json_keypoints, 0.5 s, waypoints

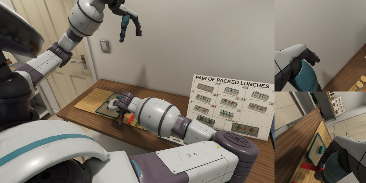R 537 187 78, 54 16 -83, -22 97 4, 2, tips 22 42 154, 24 74 155, 9 55 85. L 719 240 488, 0 0 -100, -100 0 0, 119, tips 22 14 152, 30 -130 154, 6 -130 154. Base. Camera 88 -388 716, 59 57 -57, 66 -75 -6
{"right": {"points": [472.2, 167.9, 176.8, 539.7, 176.3, 77.3, 534.8, 197.5, 78.2], "thumb": [21.7, 42.0, 154.2], "index": [24.4, 73.6, 155.2], "middle": [8.6, 54.8, 85.0]}, "left": {"points": [719.5, 239.6, 608.1, 650.0, 239.8, 488.2, 789.0, 239.8, 488.1], "thumb": [21.5, 13.6, 151.9], "index": [29.9, -129.6, 153.6], "middle": [5.8, -130.1, 154.5]}, "base": [0.0, 0.0, 0.000]}

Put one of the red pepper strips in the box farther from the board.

{"right": {"points": [444.3, 160.0, 165.6, 533.0, 175.5, 85.7, 528.1, 194.9, 86.5], "thumb": [23.7, 49.0, 152.2], "index": [24.9, 67.1, 154.2], "middle": [8.6, 54.8, 84.0]}, "base": [0.0, -0.2, 0.000]}
